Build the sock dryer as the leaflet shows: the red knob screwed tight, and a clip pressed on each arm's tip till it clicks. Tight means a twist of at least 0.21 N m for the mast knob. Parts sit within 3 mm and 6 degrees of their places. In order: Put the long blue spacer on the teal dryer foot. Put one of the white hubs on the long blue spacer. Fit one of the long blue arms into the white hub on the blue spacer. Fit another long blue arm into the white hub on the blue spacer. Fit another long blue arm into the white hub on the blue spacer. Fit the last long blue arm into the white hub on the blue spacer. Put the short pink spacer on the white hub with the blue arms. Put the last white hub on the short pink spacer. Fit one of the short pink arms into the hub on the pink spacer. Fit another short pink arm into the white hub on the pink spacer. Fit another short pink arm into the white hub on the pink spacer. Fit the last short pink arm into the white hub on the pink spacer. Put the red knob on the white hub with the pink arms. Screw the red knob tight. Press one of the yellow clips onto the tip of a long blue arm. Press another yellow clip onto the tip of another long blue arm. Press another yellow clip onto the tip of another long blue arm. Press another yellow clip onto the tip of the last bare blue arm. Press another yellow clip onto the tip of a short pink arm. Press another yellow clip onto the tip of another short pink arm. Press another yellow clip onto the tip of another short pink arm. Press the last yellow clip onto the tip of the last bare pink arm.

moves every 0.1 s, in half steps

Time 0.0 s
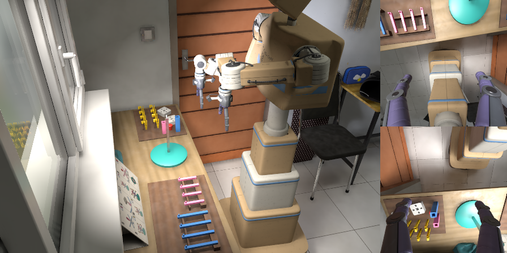C534 R513733658500600500513500401126t500426646i500574647e578693656 L540715579500600500487500599126t500575646i500426647e542632529

R501496499 L503498497
L503496497
Re494508500 Le499500499
Re493516498 Le497502500
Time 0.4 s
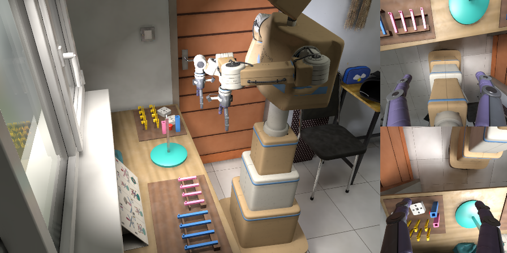C534 R513733658500600500513500401126t500426646i500574647e578693656 L540715578500600500487500599126t500575646i500426647e542632529

R504498499 L504500499
Re494508500 Le499500499
L501496499
R501496499
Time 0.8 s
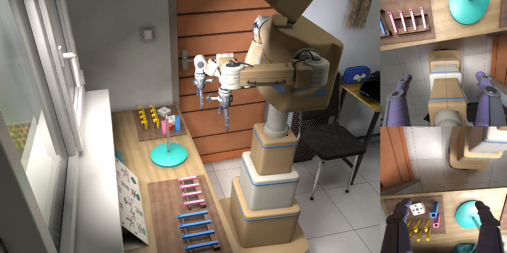C534 R513733658500600500513500401126t500426646i500574647e577696656 L540715578500600500487500599126t500575646i500426647e542632529

hold
hold
hold
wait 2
Re497502514
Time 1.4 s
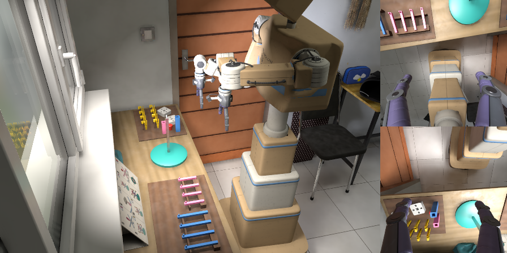C534 R513733658500600500513500401126t500426646i500574647e577695656 L540715578500600500487500599126t500575646i500426647e542632529

hold
hold
R503498497
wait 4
R501498499
hold
hold
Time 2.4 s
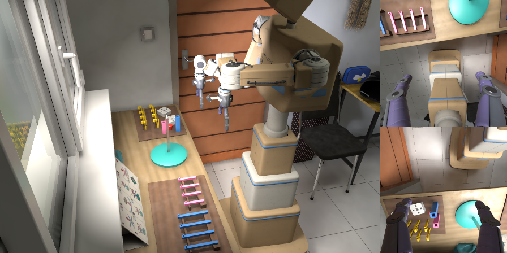C534 R512733658500600500513500401126t500426646i500574647e577696658 L540715578500600500487500599126t500575646i500426647e542632529

hold
hold
hold
Re497506506 Le499502499
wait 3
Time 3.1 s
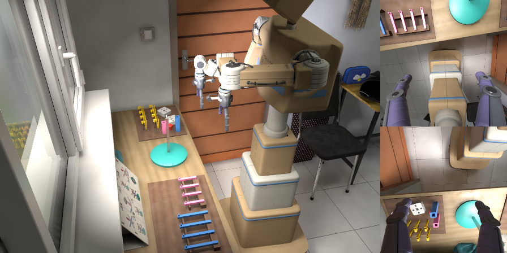C534 R512733658500600500513500401126t500426646i500574647e577697659 L540715578500600500487500599126t500575646i500426647e542632529

R501498499
hold
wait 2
R504498499500500503500
hold
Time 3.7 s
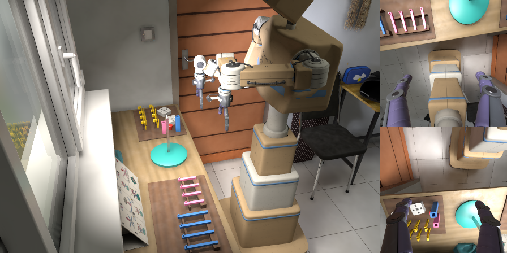C534 R512733658500600500513500401126t500426646i500574647e577697659 L540715578500600500487500599126t500575646i500426647e542632529

hold
hold
hold
hold
R501498499
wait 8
R501498499
hold
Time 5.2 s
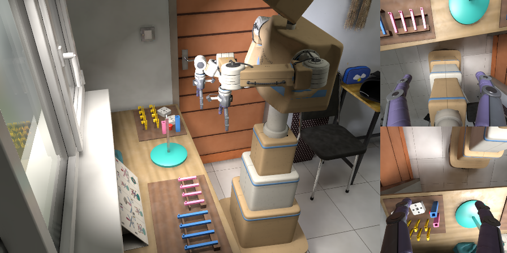C534 R512734658499600500513500401126t500426646i500574647e578697659 L540715578500600500487500599126t500575646i500426647e542632529

Re494504500 Le500500500
hold
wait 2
R503498497
hold
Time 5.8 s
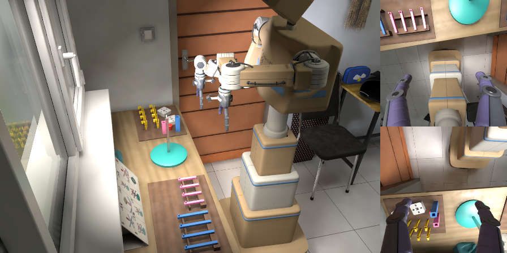C534 R512734658499600500513500401126t500426646i500574647e577697659 L540715578500600500487500599126t500575646i500426647e542632529

hold
hold
R501498499
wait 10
R501498499e497506500 Le500500500
hold
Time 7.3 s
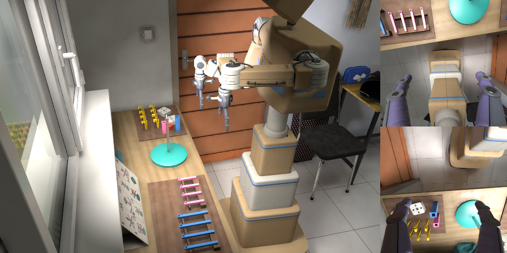C534 R512734658499600500513500401126t500426646i500574647e577698659 L540715578500600500487500599126t500575646i500426647e542632529

hold
hold
hold
hold
R504498499
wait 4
R501498499501500501500
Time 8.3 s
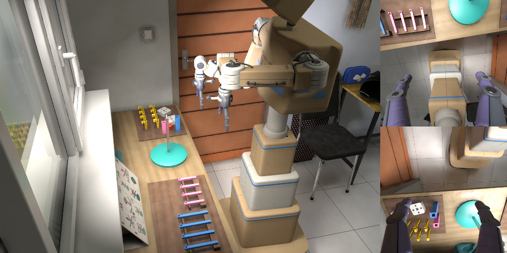C534 R512734658499600500513500401126t500426646i500574647e577698659 L540715578500600500487500599126t500575646i500426647e542632529

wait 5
R503498497
hold
hold
hold
hold
R501498499
Re494504497 Le500500500
